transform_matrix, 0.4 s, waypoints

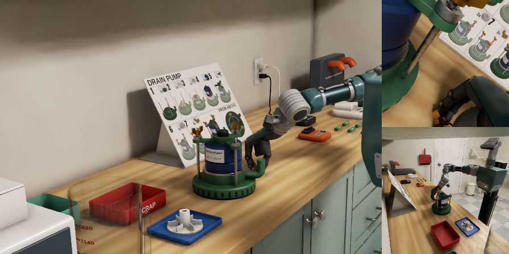R 527 -169 17, 0 0 -100, 100 0 0, 10, tips 16 33 125, 24 58 126, 7 57 126, -10 42 57, -22 41 52. Camera -275 1090 523, 62 -74 -25, -77 -63 -3
matrix: 0.003 1.000 0.002 0.527 1.000 -0.003 0.002 -0.169 0.002 0.002 -1.000 0.017; gripper: 0.010; thumb: 0.016 0.033 0.125; index: 0.024 0.058 0.126; middle: 0.007 0.057 0.126; ring: -0.010 0.042 0.057; little: -0.022 0.041 0.052

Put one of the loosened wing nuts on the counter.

matrix: 0.003 1.000 0.002 0.526 1.000 -0.003 0.002 -0.170 0.002 0.002 -1.000 0.027; gripper: 0.020; thumb: 0.016 0.027 0.125; index: 0.024 0.065 0.126; middle: 0.007 0.065 0.125; ring: -0.011 0.041 0.058; little: -0.022 0.041 0.053
